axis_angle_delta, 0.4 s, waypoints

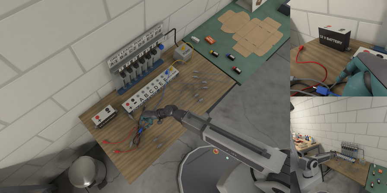R 597 358 836, -24 51 -83, 90 44 1, 12, tips 15 25 122, 15 69 123, 6 36 86, -8 32 78, -18 32 70. Base. Camera 305 491 1949, 38 -20 -90, -50 -87 -2

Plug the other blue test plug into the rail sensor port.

position: -1.2 2.3 -2.1; rotation: -0.95 -0.30 0.01 1.5; gripper: 1.0; thumb: 0.0 0.2 0.0; index: 0.0 -0.1 0.0; middle: 0.0 0.0 0.0; ring: 0.0 -0.1 -0.1; little: 0.1 0.0 0.0
base: 0.0 0.0 0.0
